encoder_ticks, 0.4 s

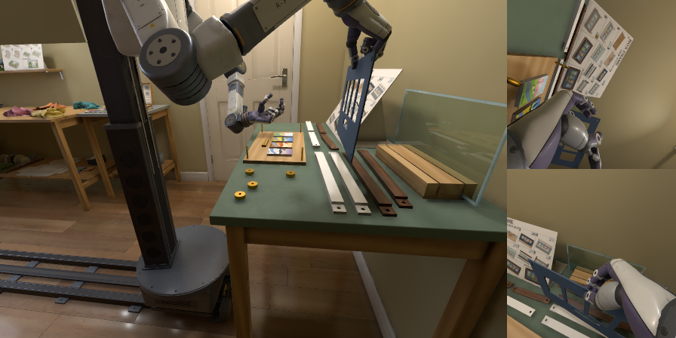R joints 25 41 -3 104 54 -78 34, 588 -307 1084, 8 47 -88, 99 -16 0, 0, tips 15 40 124, 22 53 125, 6 50 123, -10 43 56, -22 42 51. L joints 46 28 -123 88 -81 -91 -71, 448 70 965, 40 -48 78, -89 0 46, 35, tips 15 -22 125, 24 -71 125, 6 -72 125, -10 -40 66, -21 -39 59. Torso joints 809. Base. Camera 299 -889 1078, 5 92 -40, 100 -6 -3
2329,2510,2018,3236,2661,1161,2435,0,15,40,124,22,53,125,6,50,123,-10,43,56,-22,42,51,2572,2368,645,3048,1125,1007,1244,35,15,-22,125,24,-71,125,6,-72,125,-10,-40,66,-21,-39,59,809,0,0,2048

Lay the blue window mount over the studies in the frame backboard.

2329,2510,2018,3236,2661,1160,2435,0,17,80,101,19,34,115,4,30,109,-11,42,56,-22,42,51,2571,2354,643,3027,1120,1013,1219,35,15,-22,125,24,-72,125,6,-72,125,-10,-40,67,-21,-40,60,809,0,0,2048
